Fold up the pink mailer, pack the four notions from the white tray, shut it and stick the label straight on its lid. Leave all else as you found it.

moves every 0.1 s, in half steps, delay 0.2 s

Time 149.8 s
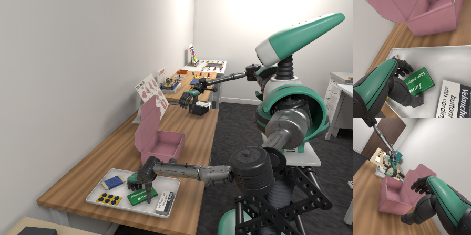C523 R520615550468582452454443432073t515503625i521590626m504591626r488591622l472593608e624571597 L468658424500600500555500416074t515498625i521409625m504409625r487409622l473407608e548583363

Lt500489500i500512500m500512500r500512500l500512500
Lt500490500i500506500m500511500r500510500l500504500
Lt500502500i500499500m500505500r500505500l500505500
Lt500498500i500501500m500499500r500501500
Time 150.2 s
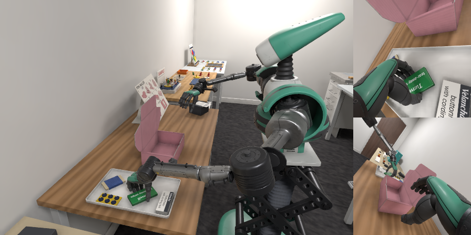C523 R520615550468582452454443432073t515503625i521590626m504591626r488591622l472593608e624571597 L468658424500600500555500416054t515489625i521421625m504421625r487421622l473421609e548583363

Lt500491499i500504500m500499499
Lt500485498i500507499m500500499r500501500
Lm500503499r500501500
Lt500486498i500509499m500506499l500502500
Lt499487499
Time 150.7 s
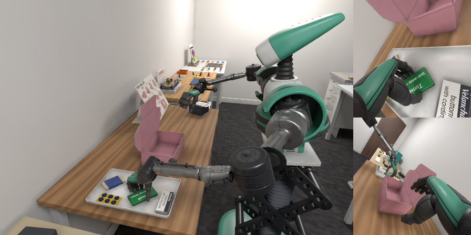C523 R520615550468582452454443432073t515503625i521590626m504591626r488591622l472593608e624571597 L468658424500600500555500416052t516488624i521422625m504421625r487422622l473424609e548583363

hold
Lr500502499
hold
hold
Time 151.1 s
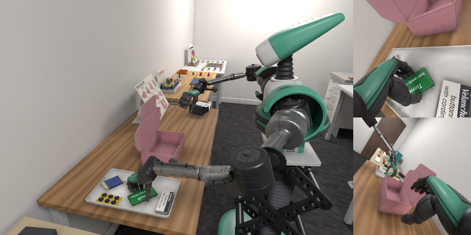C523 R520615550468582452454443432073t515503625i521590626m504591626r488591622l472593608e624571597 L468658424500600500555500416051t515488624i521423625m504422625r487422622l473426609e548583363

L500476500
L500448500
L499416503
L504402509500506500500
L512406534500526500500
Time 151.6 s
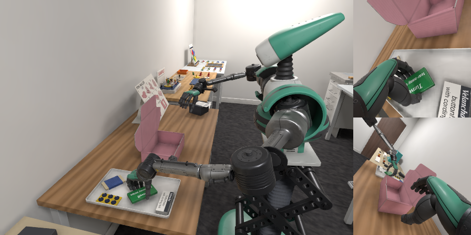C523 R520615550468582452454443432073t515503625i521590626m504591626r488591622l472593608e624571597 L468651424500600500555500416051t515488624i521423625m504422625r487422621l473426609e549580362

L521426559499544498500
L528454582499558498500
L530476592499560498500e454502548
L533490602502556499500e450506557
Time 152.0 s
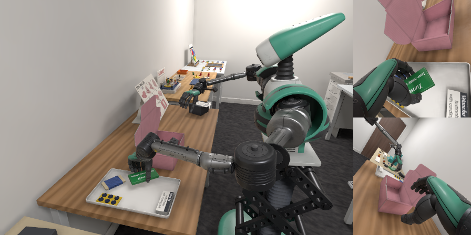C523 R520615550468582452454443432073t515503625i521590626m504591626r488591622l472593608e624571597 L471634432500600500536500407051t515488624i521423625m504422625r487422621l473426609e545578365

L531492607502546499500e453506560
L530496610500534500500e457508563
L528496611500522500500e461506563
L528498611500516500500e464506564
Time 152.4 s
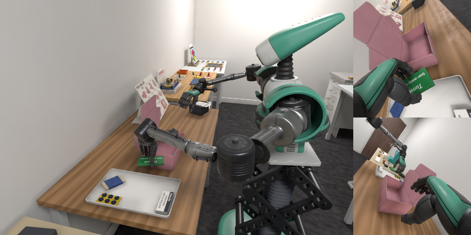C523 R520615550468582452454443432073t515503625i521590626m504591626r488591622l472593608e624571597 L476632450500600500503500400051t515488624i521423625m504422625r487422621l473426609e538579373

L526500612502514499500e467506566
L526498612500512500500e468504573
L526498612500512500500e472502577
L528500611501512502500e477504582
